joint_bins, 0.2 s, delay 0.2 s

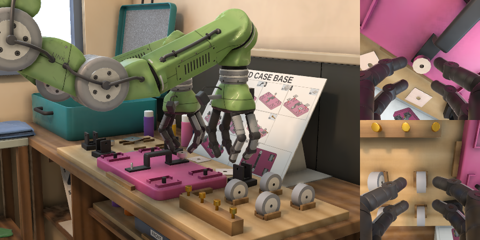R joints 5 -12 63 62 119 149 23, 492 -234 133, 0 0 -100, -2 100 0, 34, tips 18 -25 147, 18 25 147, -18 25 147, -18 -25 146. L joints -22 15 23 73 126 135 96, 541 31 88, 8 3 -100, -59 80 -2, 34, tips 19 25 146, 18 -25 146, -18 -24 147, -18 24 146. Torso joints 756. Base. Camera -167 -1060 404, 53 83 -19, 84 -54 0

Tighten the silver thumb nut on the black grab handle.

128 128 128 128 128 128 128 68 128 128 128 128 128 128 128 128 128 128 128 128 128 129 128 127 128 129 128 69 128 128 128 128 128 128 128 128 128 128 128 128 128 128 128 128
